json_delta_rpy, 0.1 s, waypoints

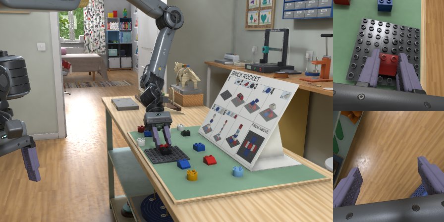R 532 -311 933, 7 10 -99, 22 -97 -8, 94. L 367 265 843, 66 -34 -67, -45 -89 0, 30. Base. Camera 1183 -525 1235, -69 68 -23, 70 71 0

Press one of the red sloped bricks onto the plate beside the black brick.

{"right": {"position": {"x": 0.2, "y": 0.2, "z": 0.3}}, "left": {"position": {"x": -3.3, "y": 0.7, "z": -10.3}, "rotation": {"roll": 0.2, "pitch": 0.0, "yaw": 0.0}, "grip": 0.00}, "base": {"forward": 0.0, "left": 0.2, "turn_left": 0.0}}
